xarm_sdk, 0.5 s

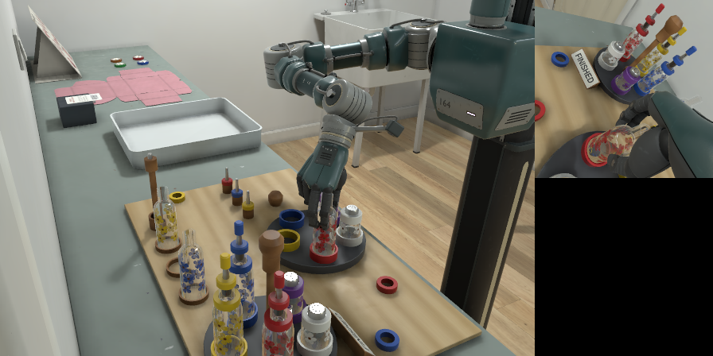R 484 90 123, 0 0 -100, 82 57 0, 34, tips 15 21 124, 24 69 125, 6 71 125, -11 43 55, -22 42 51. Base. Camera 930 747 621, -39 -79 -47, -90 44 0
arm.set_servo_cartesian([483.6, 89.7, 123.3, -179.8, 0.1, 124.5])
arm.set_gripper_position(300)
arm.move_thumb(15.4, 21.2, 124.3)
arm.move_index(23.6, 69.2, 125.1)
arm.move_middle(6.2, 71.0, 125.1)
arm.move_ring(-10.5, 43.3, 55.4)
arm.move_little(-22.1, 42.3, 50.9)
base.move(0.0, 0.0, 0.0)

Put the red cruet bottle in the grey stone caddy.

arm.set_servo_cartesian([483.7, 89.4, 124.0, -179.8, 0.1, 124.5])
arm.set_gripper_position(369)
arm.move_thumb(15.3, 16.2, 124.5)
arm.move_index(23.8, 74.3, 125.3)
arm.move_middle(6.3, 75.7, 125.3)
arm.move_ring(-10.3, 42.8, 55.6)
arm.move_little(-21.6, 42.2, 50.9)
